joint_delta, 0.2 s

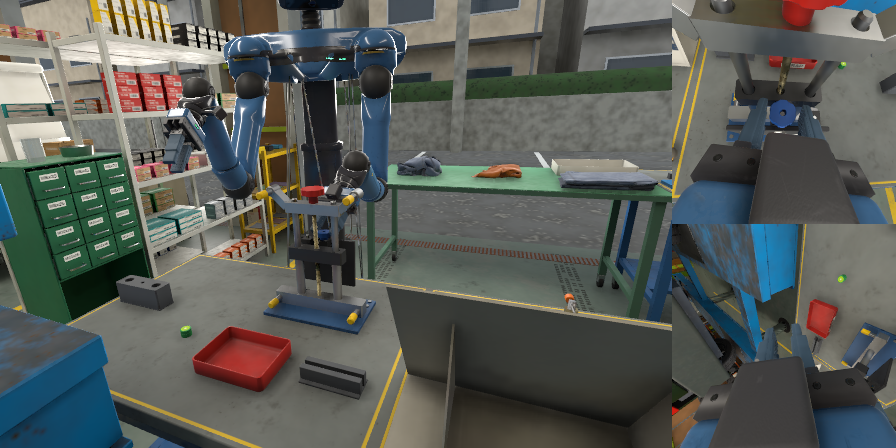R joints 5 30 125 0 -108 90, 621 -263 1122, 73 -6 -68, -68 6 -73, 22. L joints -12 2 120 13 -71 -14, 568 60 935, 70 -37 -61, -47 -88 -1, 44. Torso joints 633. Base. Camera 1414 147 1231, -95 -6 -31, -5 100 -4

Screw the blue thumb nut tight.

R500500499500501500500 L392501500238498796500 B500500500
